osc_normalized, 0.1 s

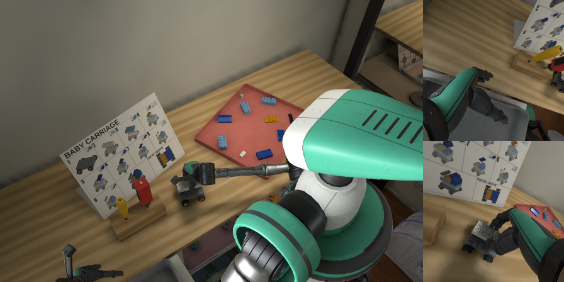R 476 64 72, 6 10 -99, 89 -45 1, 25, tips 15 27 124, 23 67 125, 7 67 125, -10 43 56, -22 42 51. L 382 479 150, -20 -74 -64, -77 -29 57, 96, tips 15 12 123, 21 -106 124, 4 -106 125, -13 -107 122, -28 -104 102. Base. Camera -112 535 1225, 45 -45 -77, -71 -70 0

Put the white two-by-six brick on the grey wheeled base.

[0.002, 0.001, -0.006, 0.000, 0.000, 0.000, 0.79, 0.000, 0.000, 0.000, 0.000, 0.000, 0.000, 0.000, 0.000, 0.000, 0.000, 0.000, 0.000, 0.000, 0.000, 0.000, 0.000, 0.000, 0.000, 0.000, 0.000, 0.000, -1.00, 0.000, 0.000, 0.000, 0.000, 0.000, 0.000, 0.000, 0.000, 0.000, 0.000, 0.000, 0.000, 0.000, 0.000, 0.000, 0.000, 0.000, 0.000]
